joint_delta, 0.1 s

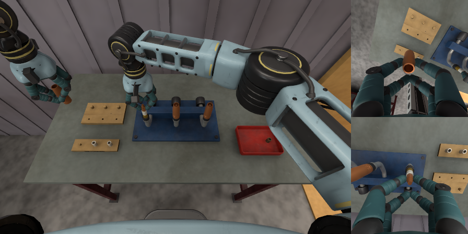R joints 87 -10 -92 59 -91 87 154, 475 111 183, 0 0 -100, -7 100 0, 10, tips 19 -12 130, 19 14 131, -19 8 129, -19 -6 129. L joints 99 73 -91 109 -85 96 -31, 439 337 263, 0 0 -100, 39 -92 0, 16, tips 19 15 130, 19 -17 130, -19 -4 127, -19 5 127. Torso joints 796. Base. Head 0 57. Camera 125 3 633, 55 0 -84, 0 -100 0

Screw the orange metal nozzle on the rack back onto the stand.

R500484499487503497183508t500496500i500504500m500504500r500497500 L500501500501500500500485t500470483i500545467m500530475r500470476 B500500500
